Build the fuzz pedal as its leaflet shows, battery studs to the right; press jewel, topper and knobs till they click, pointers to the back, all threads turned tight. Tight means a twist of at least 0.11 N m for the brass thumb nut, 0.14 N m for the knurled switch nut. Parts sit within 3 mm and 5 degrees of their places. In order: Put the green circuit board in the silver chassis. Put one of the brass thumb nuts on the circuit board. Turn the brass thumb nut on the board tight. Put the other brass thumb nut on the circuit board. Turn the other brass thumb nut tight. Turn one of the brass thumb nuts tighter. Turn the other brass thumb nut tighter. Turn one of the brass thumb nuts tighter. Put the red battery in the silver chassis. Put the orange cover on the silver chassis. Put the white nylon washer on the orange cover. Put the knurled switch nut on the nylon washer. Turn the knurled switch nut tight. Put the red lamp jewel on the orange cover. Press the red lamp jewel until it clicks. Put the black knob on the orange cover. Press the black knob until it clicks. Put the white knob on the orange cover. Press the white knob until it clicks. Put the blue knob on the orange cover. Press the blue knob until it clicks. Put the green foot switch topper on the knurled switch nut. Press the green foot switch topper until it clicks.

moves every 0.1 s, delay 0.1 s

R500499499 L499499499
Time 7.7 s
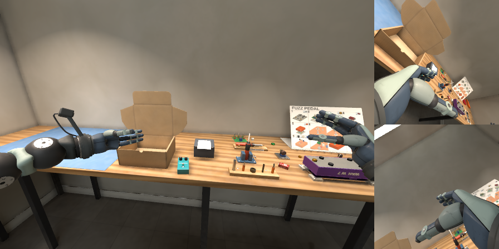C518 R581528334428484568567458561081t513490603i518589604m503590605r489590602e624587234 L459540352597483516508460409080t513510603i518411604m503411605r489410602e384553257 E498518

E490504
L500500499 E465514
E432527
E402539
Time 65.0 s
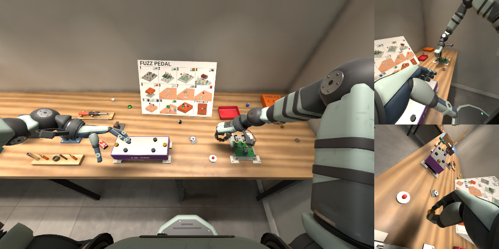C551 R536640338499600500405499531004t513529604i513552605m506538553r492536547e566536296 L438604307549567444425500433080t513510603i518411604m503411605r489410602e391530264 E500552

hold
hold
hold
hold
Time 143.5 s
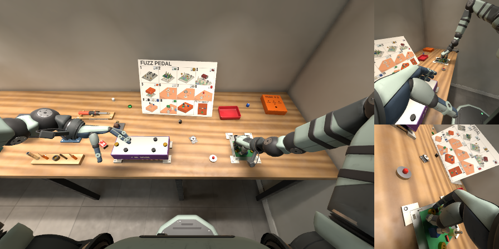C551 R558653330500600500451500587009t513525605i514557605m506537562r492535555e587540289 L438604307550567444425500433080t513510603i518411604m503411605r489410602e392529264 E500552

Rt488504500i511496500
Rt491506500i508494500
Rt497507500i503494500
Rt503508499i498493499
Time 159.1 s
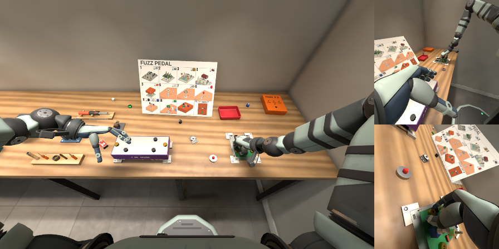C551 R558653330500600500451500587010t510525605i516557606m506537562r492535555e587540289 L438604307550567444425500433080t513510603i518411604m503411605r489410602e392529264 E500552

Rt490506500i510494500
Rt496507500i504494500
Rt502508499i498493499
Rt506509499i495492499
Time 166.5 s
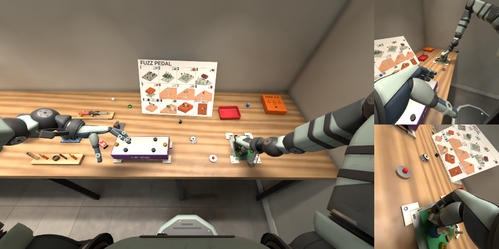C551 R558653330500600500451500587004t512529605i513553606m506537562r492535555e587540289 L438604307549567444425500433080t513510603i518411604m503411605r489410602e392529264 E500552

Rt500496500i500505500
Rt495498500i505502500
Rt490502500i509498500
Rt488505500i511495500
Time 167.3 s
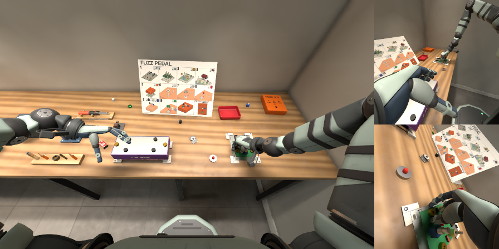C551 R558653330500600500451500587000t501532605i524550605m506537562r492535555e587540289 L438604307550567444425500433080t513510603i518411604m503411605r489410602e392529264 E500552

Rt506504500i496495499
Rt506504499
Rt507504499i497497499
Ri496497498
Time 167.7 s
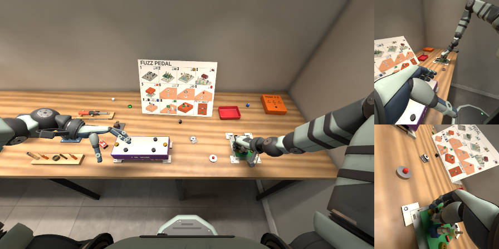C551 R558653330500600500451500587000t504532605i521549606m506537562r492535555e587540289 L438604307550567444425500433080t513510603i518411604m503411605r489410602e392529264 E500552

Rt508504498i496497498
Rt509505498i496496498
Ri496495498
Rt508506498
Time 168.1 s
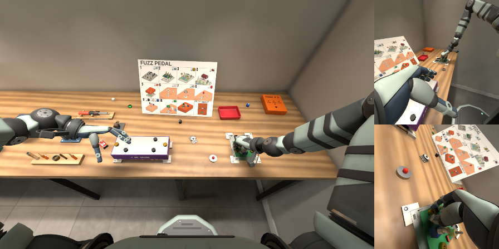C551 R558653330500600500451500587003t509529605i516552605m506537562r492535555e587540289 L438604307550567444425500433080t513510603i518411604m503411605r489410602e392529264 E500552

hold
Rt503500500i498502500
Rt502497500i498505500
Rt501496500i499505500
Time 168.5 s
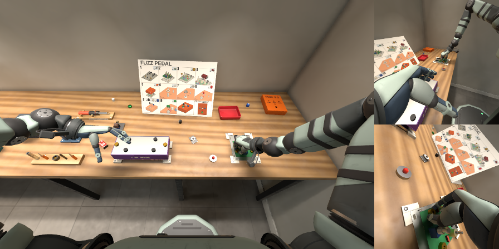C551 R558653330500600500451500587007t513527605i512555605m506537562r492535555e587540289 L438604307550567444425500433080t513510603i518411604m503411605r489410602e392529264 E500552

Rt497497499i503503500
Rt492500500i508500500
Rt489504500i511496500
Rt490506500i510494500
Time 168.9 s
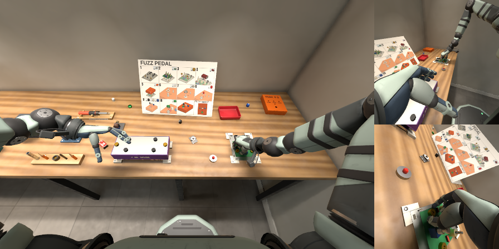C551 R558653330500600500451500587008t506526605i520556606m506537562r492535555e587540289 L438604307550567444425500433080t513510603i518411604m503411605r489410602e392529264 E500552

Rt496507500i504494500
Rt502508499i498493499
Rt506508499i495492498
Rt507505500i496494499
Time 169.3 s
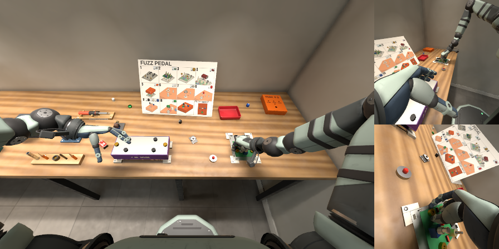C551 R558653330500600500451500587000t503533604i522548605m506537562r492535555e587540289 L438604307550567444425500433080t513510603i518411604m503411605r489410602e392529264 E500552

Ri497496499
Rt506503499i497497499
Rt507504499
Rt508504498i497497498
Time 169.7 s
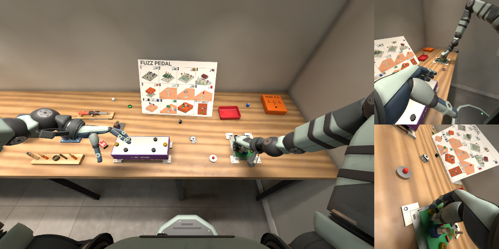C551 R558653330500600500451500587000t505531605i520550606m506537562r492535555e587540289 L438604307550567444425500433080t513510603i518411604m503411605r489410602e392529264 E500552

Rt508504498i496496498
Rt508505498i495496498
Rt508506498
Rt507507498i497495498
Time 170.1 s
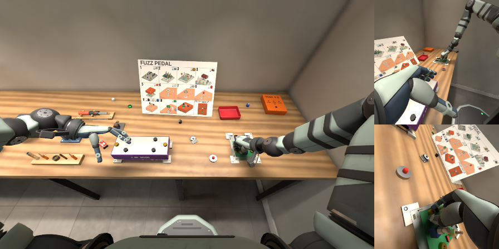C551 R558653330500600500451500587003t510529605i514552605m506537562r492535555e587540289 L438604307550567444425500433080t513510603i518411604m503411605r489410602e392529264 E500552

Rt504500500i498501500
Rt503497500i499503500
Rt502496500i499505500
Rt499497500i501504500
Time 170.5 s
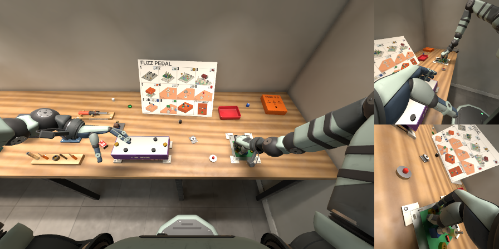C551 R558653330500600500451500587008t513526605i512556605m506537562r492535555e587540289 L438604307550567444425500433080t513510603i518411604m503411605r489410602e392529264 E500552

Rt494499500i506502500
Rt489503500i510497500
Rt488505500i511494500
Rt493506500i506494500
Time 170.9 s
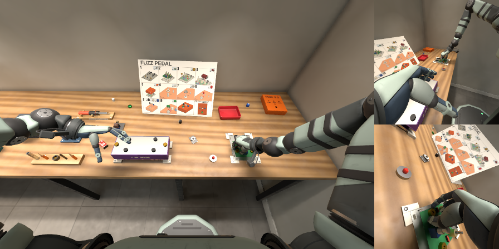C551 R558653330500600500451500587006t503527605i522554606m506537562r492535555e587540289 L438604307550567444425500433080t513510603i518411604m503411605r489410602e392529264 E500552

Rt500507499i501494499
Rt505508499i496493499
Rt507508499i496492499
Rt507504499i497496499
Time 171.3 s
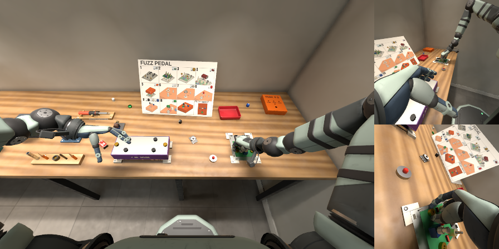C551 R558653330500600500451500587000t503533604i522548606m506537562r492535555e587540289 L438604307549567444425500433080t513510603i518411604m503411605r489410602e392529264 E500552

Ri497497499
Rt507503499i497497498
Rt507504499i496497498
Rt508504498i496497498
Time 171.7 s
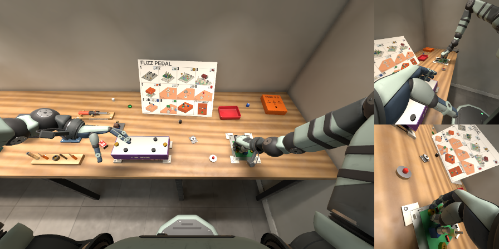C551 R558653330500600500451500587001t506531604i519550605m506537562r492535555e587540289 L438604307550567444425500433080t513510603i518411604m503411605r489410602e392529264 E500552

Rt508505498i495496498
Rt508506498
Rt507507498i497494498
Rt506507498i499494499
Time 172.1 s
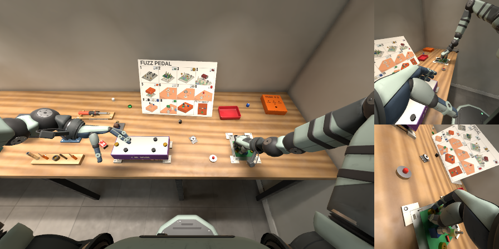C551 R558653330500600500451500587003t511529604i514552605m506537562r492535555e587540289 L438604307550567444425500433080t513510603i518411604m503411605r489410602e392529264 E500552

Rt503499500i499502500
Rt502496500i499505500
Rt501496500i500505500
Rt496497500i504503500
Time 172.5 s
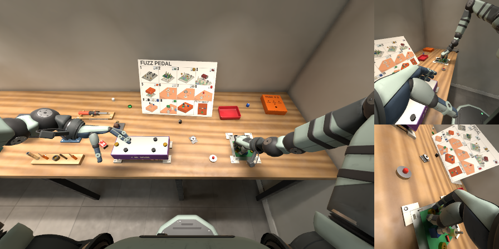C551 R558653330500600500451500587009t513525605i513557606m506537562r492535555e587540289 L438604307550567444425500433080t513510603i518411604m503411605r489410602e392529264 E500552

Rt491501500i509499500
Rt488505500i511495500
Rt491507500i508494500
Rt497507499i503494499
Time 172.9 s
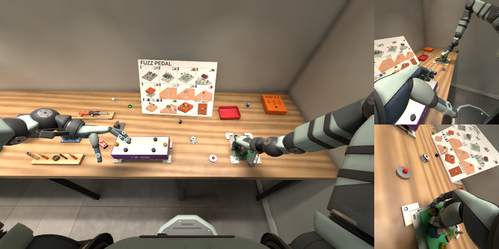C551 R558653330500600500451500587003t501529605i525552606m506537562r492535555e587540289 L438604307550567444425500433080t513510603i518411604m503411605r489410602e392529264 E500552

Rt503508499i497493499
Rt506508499i495492499
Rt507504500i496495499
hold
